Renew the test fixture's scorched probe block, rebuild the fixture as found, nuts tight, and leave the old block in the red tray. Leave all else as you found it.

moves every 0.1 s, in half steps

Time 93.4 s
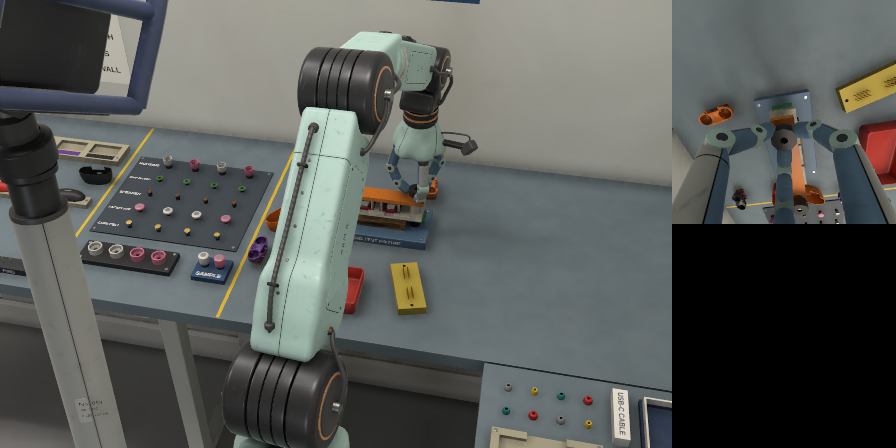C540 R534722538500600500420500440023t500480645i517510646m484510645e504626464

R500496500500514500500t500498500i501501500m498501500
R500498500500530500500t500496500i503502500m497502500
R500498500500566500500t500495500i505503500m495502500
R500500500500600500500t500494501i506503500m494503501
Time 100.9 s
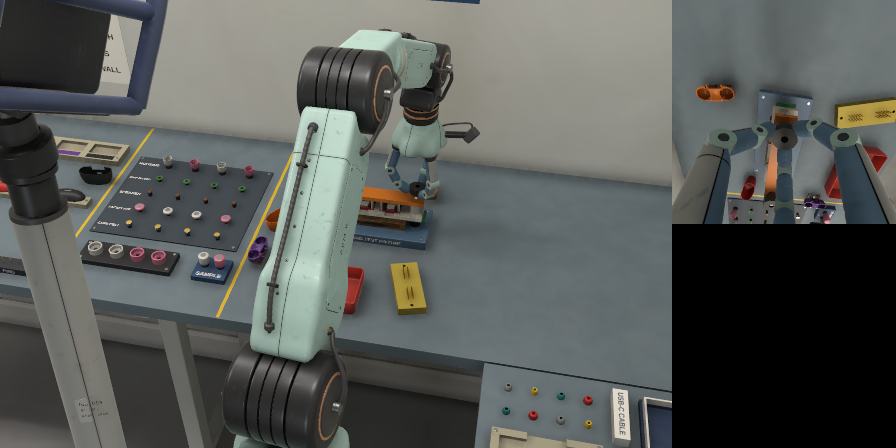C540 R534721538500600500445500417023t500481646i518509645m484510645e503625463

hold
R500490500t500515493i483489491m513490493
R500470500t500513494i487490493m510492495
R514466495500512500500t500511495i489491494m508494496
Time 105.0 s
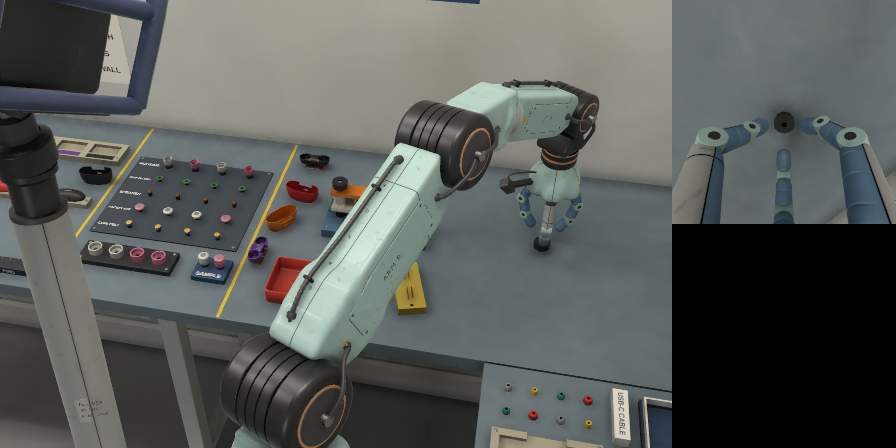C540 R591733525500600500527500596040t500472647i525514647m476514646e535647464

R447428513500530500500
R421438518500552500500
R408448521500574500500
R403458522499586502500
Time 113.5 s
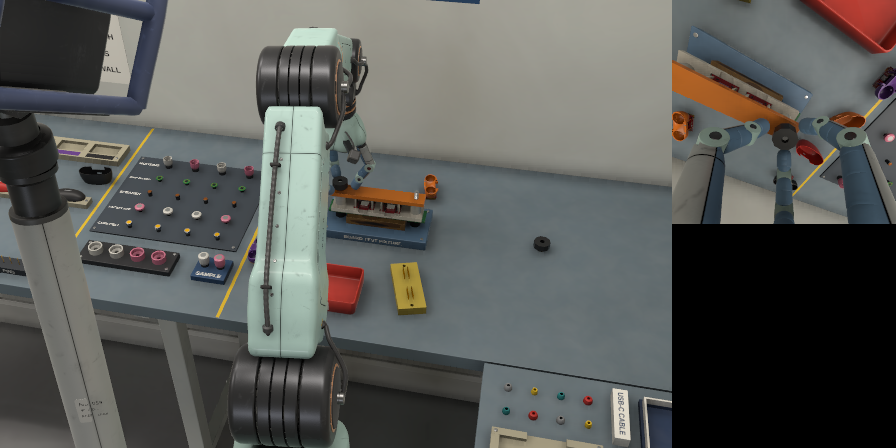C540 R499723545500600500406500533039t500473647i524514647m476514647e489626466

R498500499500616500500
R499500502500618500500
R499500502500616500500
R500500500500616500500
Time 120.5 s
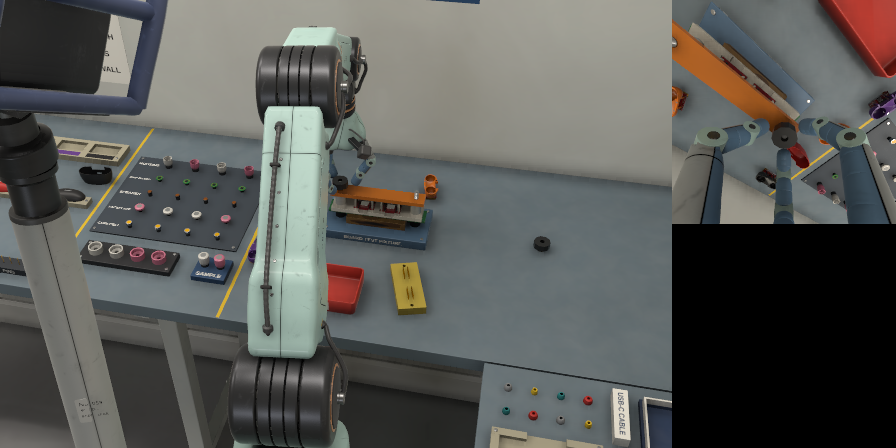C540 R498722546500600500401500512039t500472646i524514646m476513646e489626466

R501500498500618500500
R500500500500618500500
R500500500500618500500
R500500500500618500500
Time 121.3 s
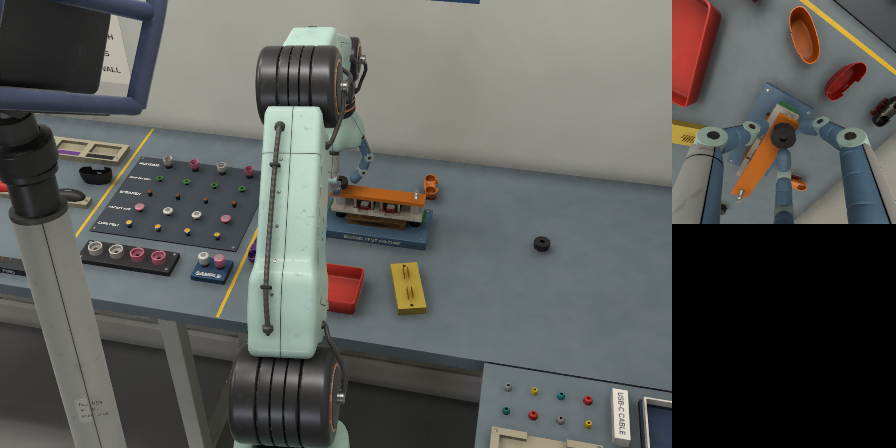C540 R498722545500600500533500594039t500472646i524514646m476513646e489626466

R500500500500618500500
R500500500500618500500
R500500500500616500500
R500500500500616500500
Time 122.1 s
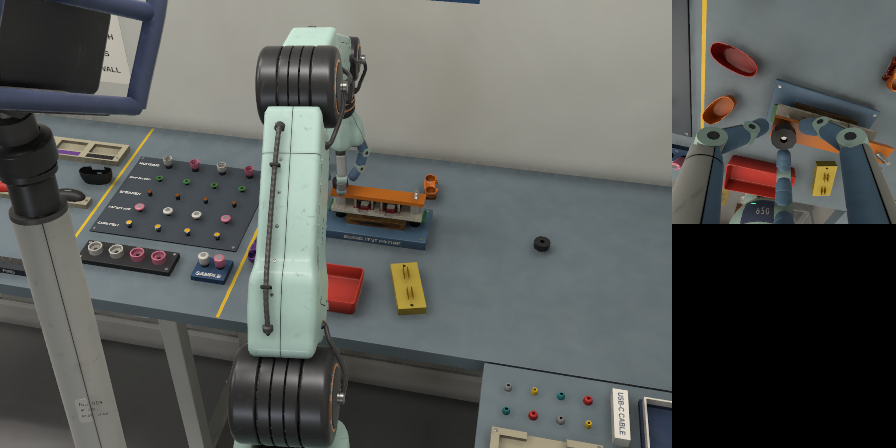C540 R498722545500600500585500448039t500472646i524514646m476513646e489626466

R500500500500616500500
R500500500500618500500
R498500499500608500500
R500500500501568498500
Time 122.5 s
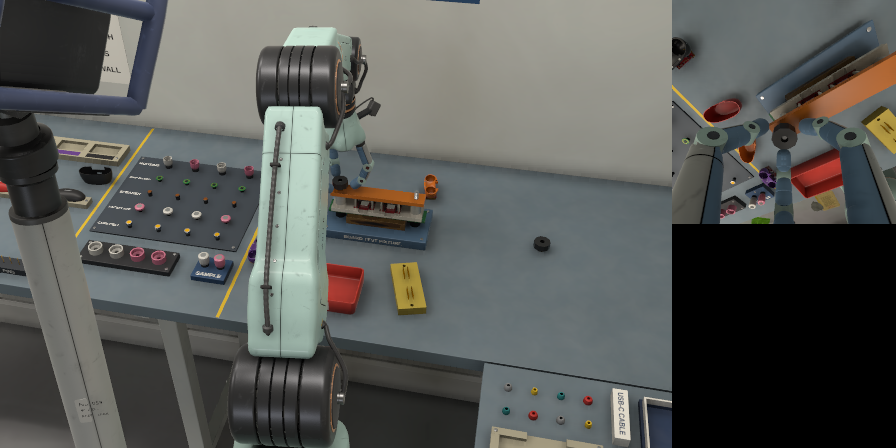C540 R498722545500600500520500402039t500472646i524514646m476513646e489626466

hold
hold
hold
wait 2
R500502500
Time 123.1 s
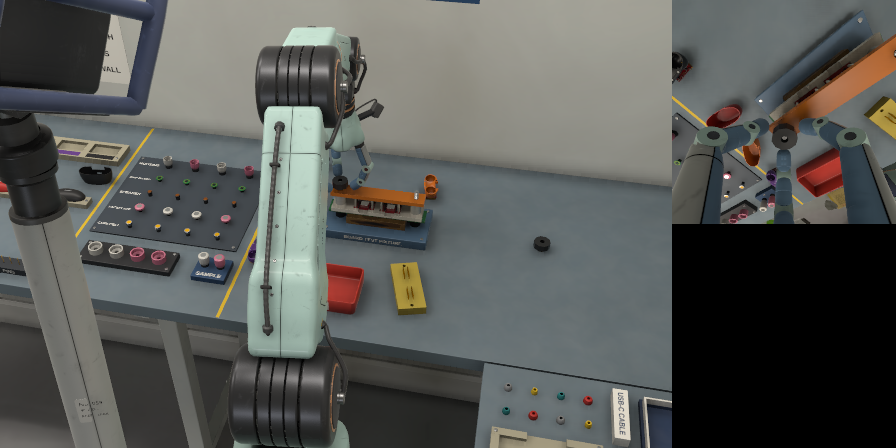C540 R498722545500600500516500401039t500472646i524514646m476513646e489626466

hold
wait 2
Rt500504500i496497500m504498500
R498500499500496500500
R498500499500488500500
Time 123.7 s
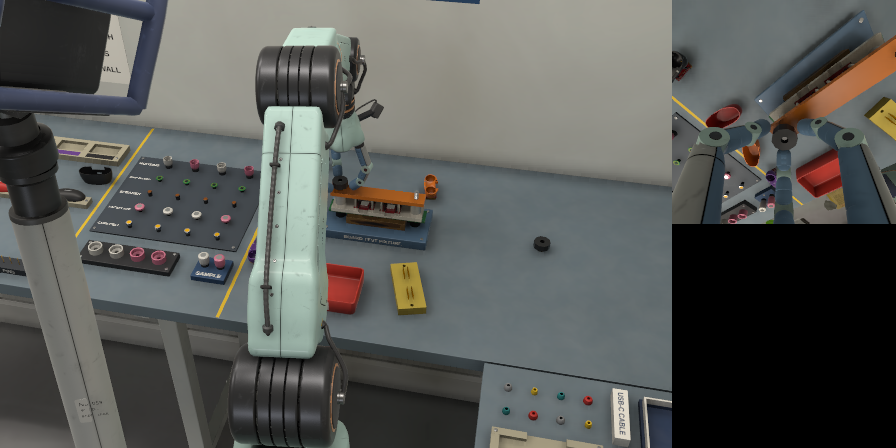C540 R498722545500600500518500402033t500475646i522512647m479512646e489626466

R500500500500472500500t500504500i496498500m504498500
R500500500499436502500i497498500
R500500500499402502500t500503501
R502500501500386500500t500507497i488493494m511494495
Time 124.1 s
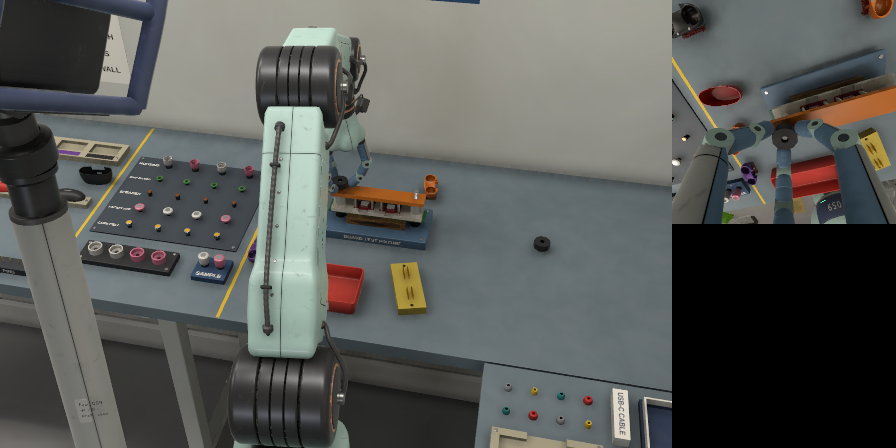C540 R498722545500600500559500419027t500479646i519512647m481511646e489626466

R500500500500382500500t500518491i475485484m524486485
R500500500500384500500t500524485i468481475m533483475
R500498500500380500500t500521488i471483479m530485479
R500498500500382500500t500520489i473483481m530487480
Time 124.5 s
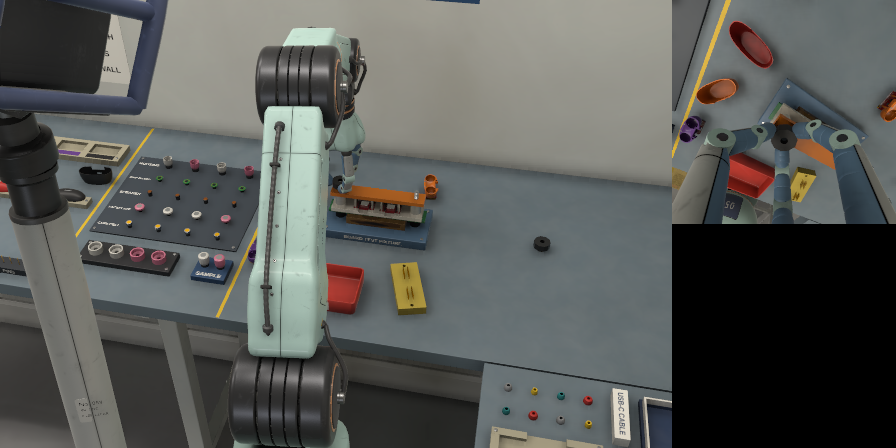C540 R498723545500600500600500497022t500481645i516510645m482508645e489626466

R500498500499384502500t500522488i470482478m532486478
R500496500499382502500t500522487i470481477m533485477
R500498500500382500500
R500498500500380500500
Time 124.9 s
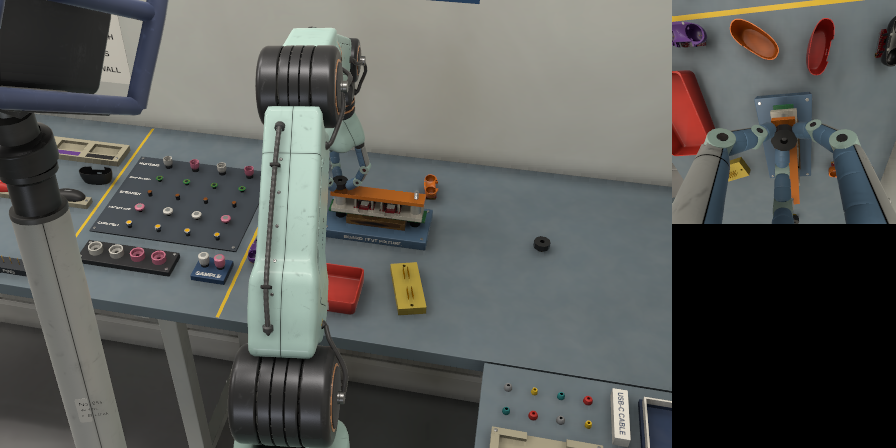C540 R498723545500600500565500576022t500481645i516510645m482508645e489626466

R500496500500382500500
R499498502500382500500
R499498502500382500500i469482477m533486476
R499496502499382502500
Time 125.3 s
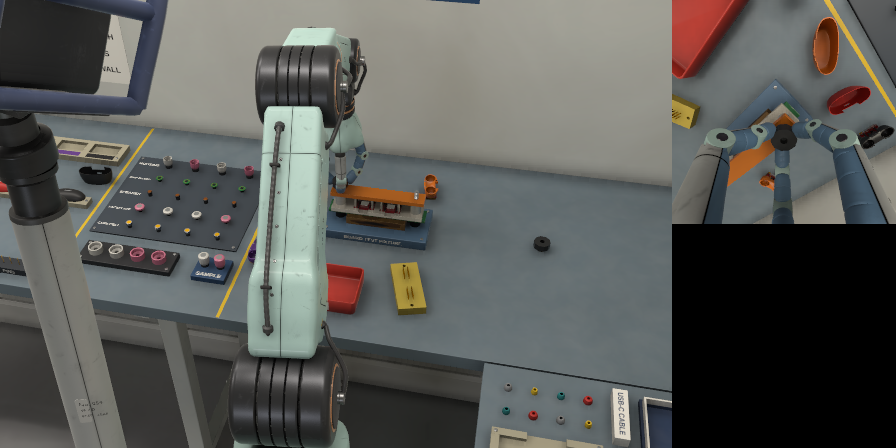C540 R498722545500600500482500598022t500481645i517509645m482508645e489626466

R499498502500382500500t500523486i469482476
R499498502500382500500m534486476
R499496502500382500500t500524485i468482475m534486475
R499496502500382500500i467482474m535485474
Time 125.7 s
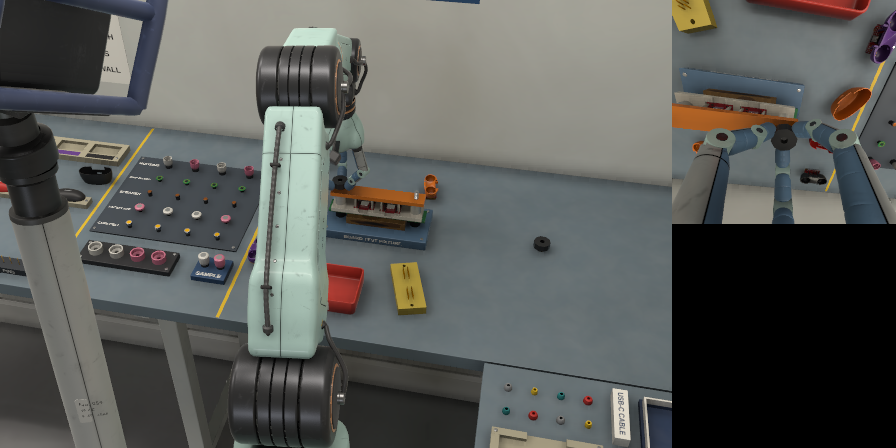C540 R499722545500600500412500547022t500481645i517509645m483508645e489626466

R500498500500382500500
R498498501500382500500t500525485i465481473m536484473
R498496501500384500500t500525484i465481472m536484472
R498496499500382500500t500526484
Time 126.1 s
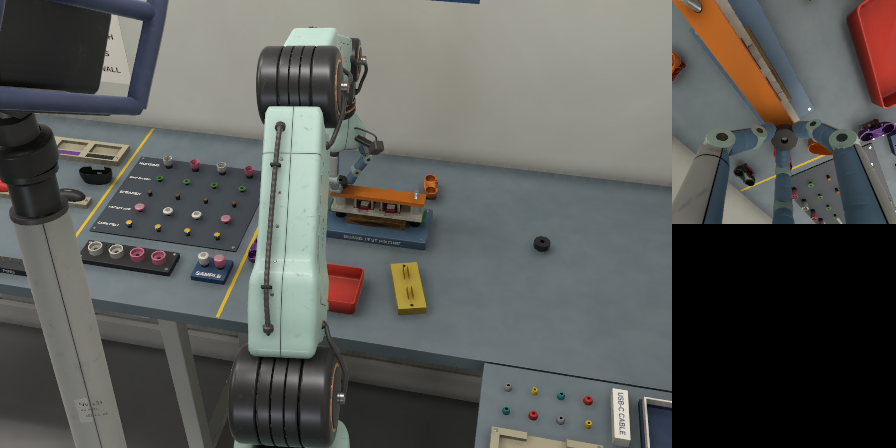C540 R499722545500600500408500461022t500482644i517509645m483508645e489626466

R498496499500390500500
R498496499500430500500
hold
hold
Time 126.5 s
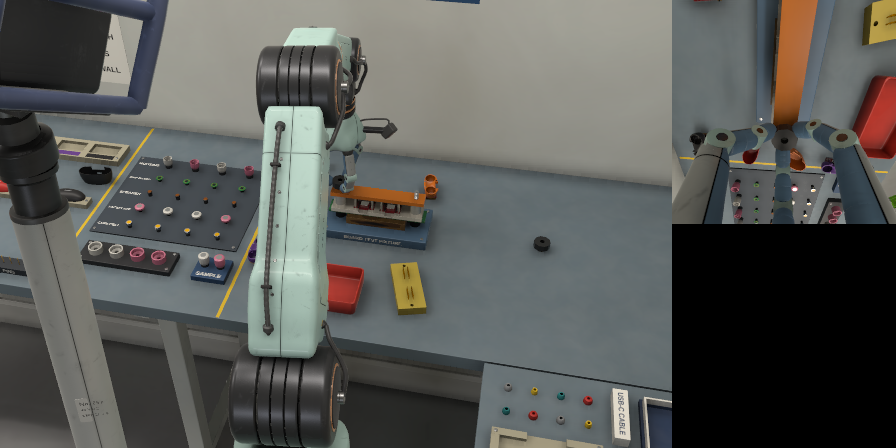C540 R499722545500600500441500420022t500482644i517510645m483508645e489626466

hold
R498498499500502500500t500513494i480489489m521491489
R498498499500506500500t500501500i499500500m501500500
R498498499500516500500t500498500i502501500m498501500
R500498500500532500500t500496500i503502500m497502500
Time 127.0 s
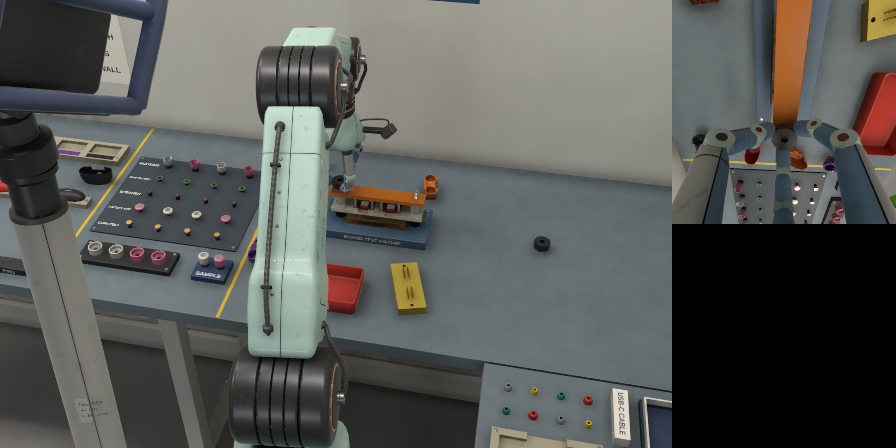C540 R498722545500600500436500423026t500479645i519510646m482509646e489626466

R500500500500566500500t500494500i504504500m495503500
R500500500500600500500t500492501i505504500m494504501
R501500498500616500500t500495501i504503500
R501500498500618500500
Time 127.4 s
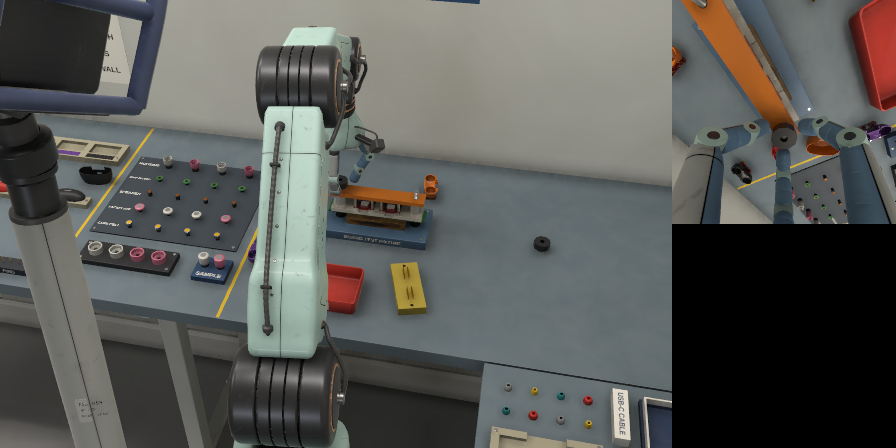C540 R498722545500600500402500479039t500472646i524514646m476513646e489626466

R500500500500618500500
R500500500500616500500
R500500500500618500500m500501500
R500500500500616500500
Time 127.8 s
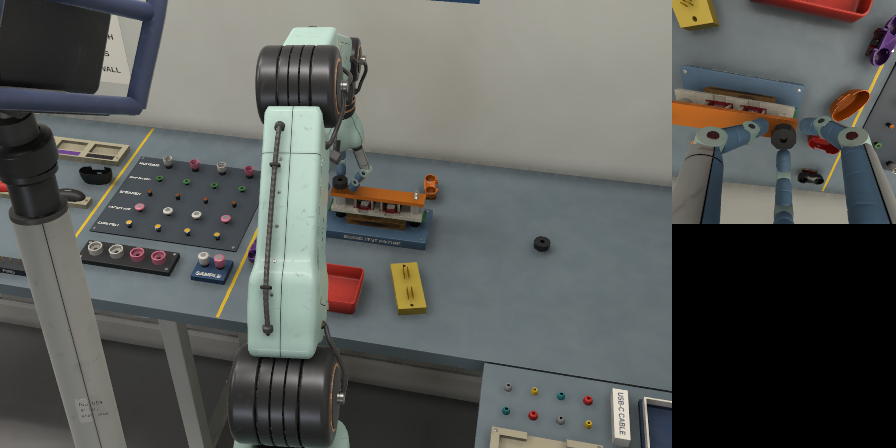C540 R498722545500600500423500563041t500472646i525514646m475514646e489625466

R500500500500616500500
R500500500500616500500
R500500500500616500500
R500500500500616500500
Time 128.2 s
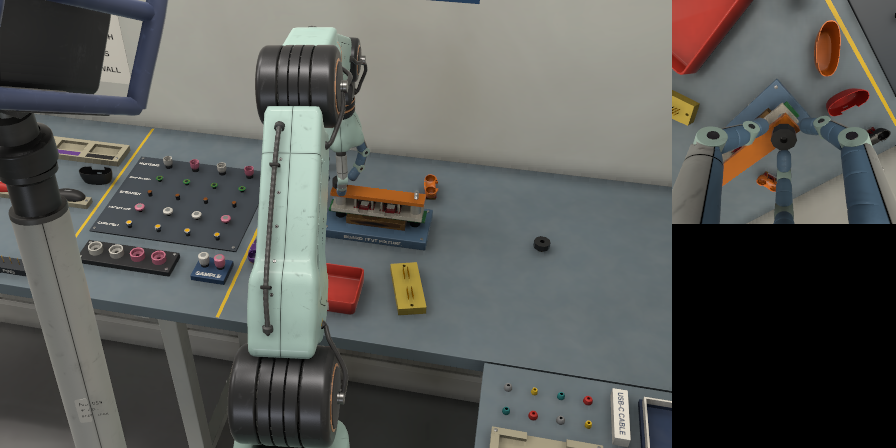C540 R498722545500600500500500600041t500472646i525514646m475514646e489625466

R500500500500618500500
R500500500500616500500
R500500500500616500500
R500500500500616500500
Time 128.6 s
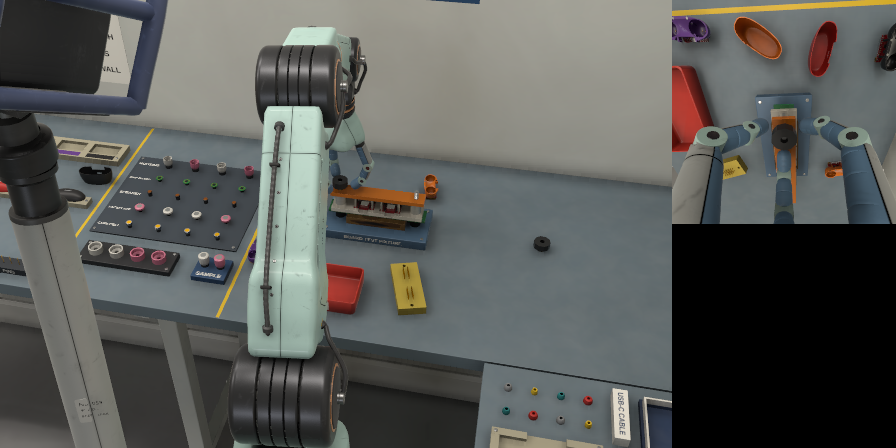C540 R498722545500600500578500563041t500472646i525514646m475514646e489626466

R500500500500618500500
R500500500500616500500
R500500500500618500500
R500500500500616500500
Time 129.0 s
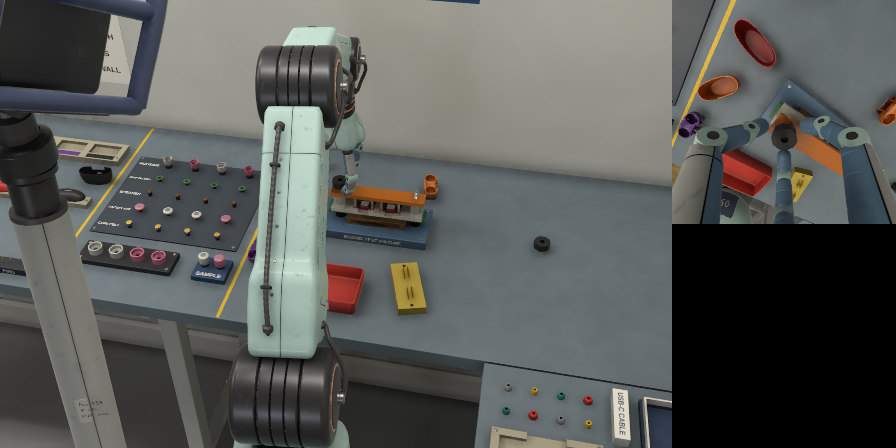C540 R498722545500600500598500479041t500472646i525514646m475514646e489626466

R500500500500618500500
R500500500500616500500
R500500500501616498500
R500500500501608498500
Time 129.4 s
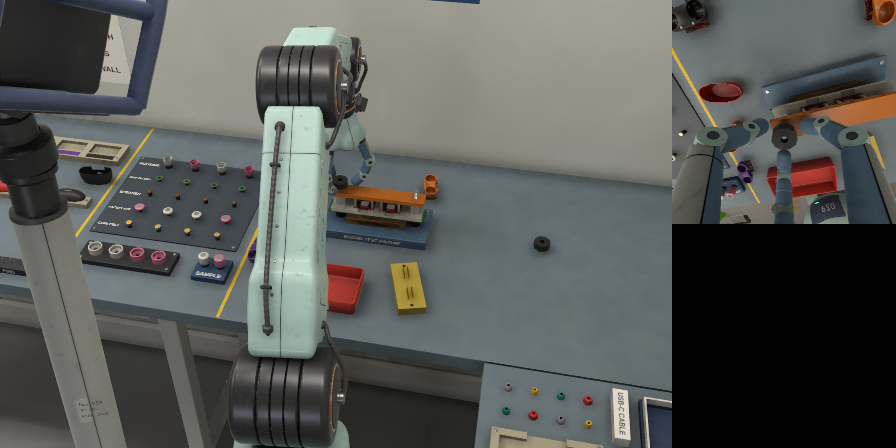C540 R498722545500600500545500411041t500472646i525514646m475514646e489626466

R500500500500570500500
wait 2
R500500500500500500500
hold
Rt500504500i497498500m504498500
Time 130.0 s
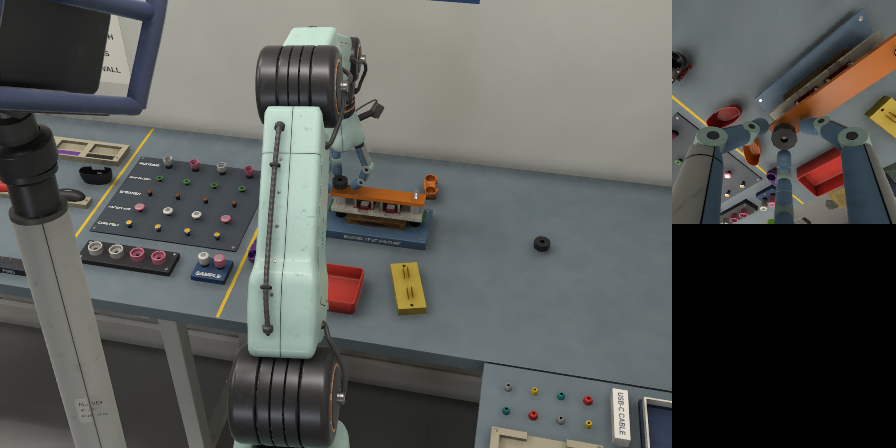C540 R498722545500600500516500401041t500472646i525514646m475514646e489626466

hold
R500500500500496500500i497498500m504498500
R500500500500486500500t500504500i496498500m504498500
R500500500500472500500m504498500
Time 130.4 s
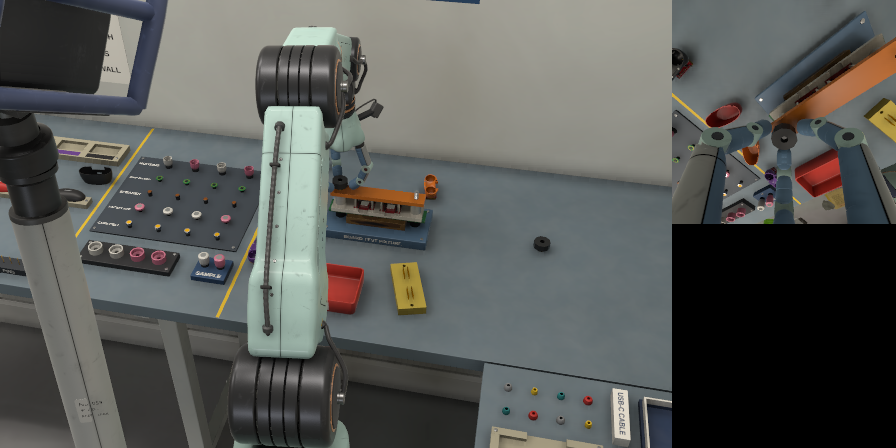C540 R498722545500600500521500402032t500476646i522512646m480512646e489626466

R500500500500436500500t500504500i496498500m503498500
R500500500500402500500t500500501i499500500m501499500
R500500500500386500500t500514494i482489491m519489490
R500500500500384500500t500527485i467481476m534481475
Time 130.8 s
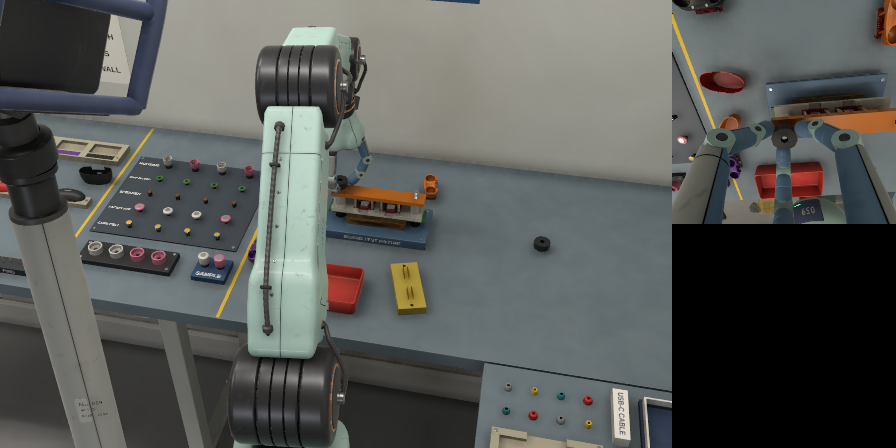C540 R498722545500600500576500435025t500480646i518511646m482509646e489626466

R500500500500382500500t500530481i465479471m538480469
R500498500500382500500t500525485i469482476m534483474
R502498501500382500500t500522488i472484480m531486479
R502498501500382500500t500520489i474485482m529487481
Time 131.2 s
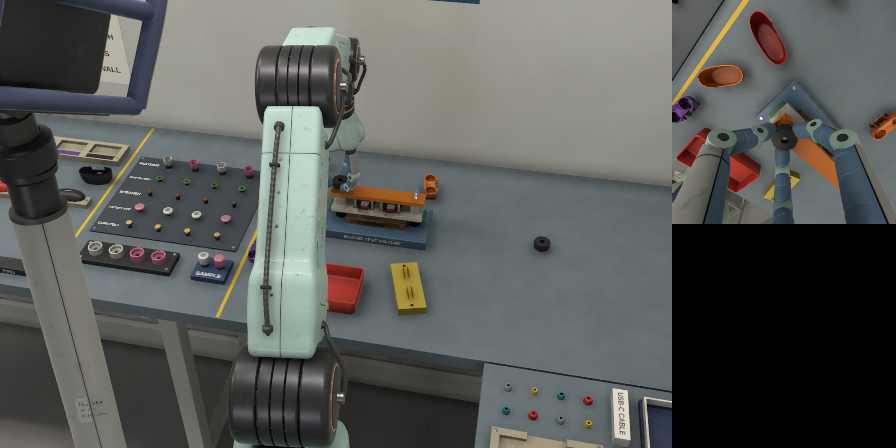C540 R498722545500600500598500519022t500482645i517510645m482508646e489626466

R502498501500382500500t500519490i475485483m528487482
R500498500499382502500i475486484m528488482
R500498500499382502500t500518490m527488482
R499498502500382500500i476486484
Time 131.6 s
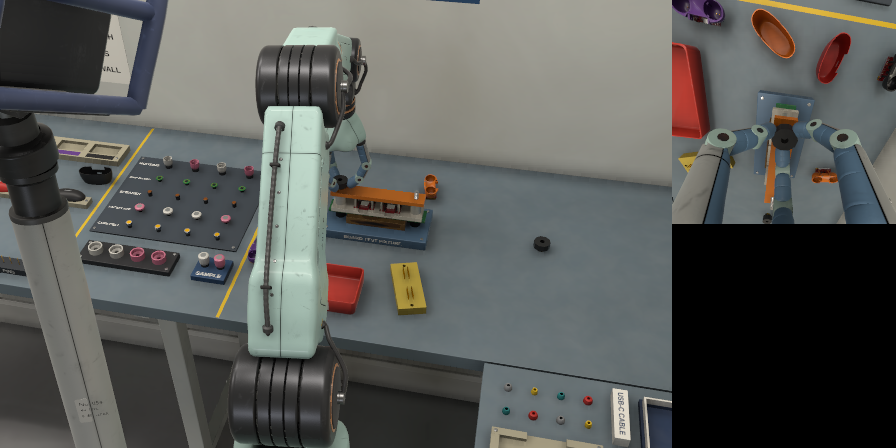C540 R498722545500600500546500589022t500481645i517510645m482508646e489625466

R499498502500384500500m527488483
R500498500500382500500
R500498500500380500500t500519490i475487484m528488482
R500498500500384500500
